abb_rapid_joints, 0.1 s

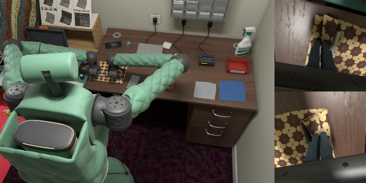R joints 76 32 -104 109 71 -73 -9, 653 -36 192, 0 0 -100, -100 0 0, 5. L joints 78 40 -106 111 71 -71 -14, 654 115 192, 0 0 -100, 100 0 0, 5. Torso joints 698. Base. Camera -483 -491 1673, 57 15 -81, 19 -98 -5
T_ROB_R: MoveAbsJ [76.4,32.2,-104.5,108.7,70.9,-73.4,-9.4], vmax, fine, tool0;
T_ROB_R: g_MoveTo 4.7;
T_ROB_L: MoveAbsJ [77.9,39.8,-106.4,111.3,71.0,-71.4,-13.6], vmax, fine, tool0;
T_ROB_L: g_MoveTo 4.8;
Set_torso [697.8];
Set_base [0.0,0.0,0.0];

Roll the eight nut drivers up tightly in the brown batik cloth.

T_ROB_R: MoveAbsJ [76.4,32.2,-104.5,108.7,70.8,-73.4,-9.5], vmax, fine, tool0;
T_ROB_R: g_MoveTo 7.4;
T_ROB_L: MoveAbsJ [77.8,39.8,-106.4,111.4,70.9,-71.4,-13.6], vmax, fine, tool0;
T_ROB_L: g_MoveTo 7.4;
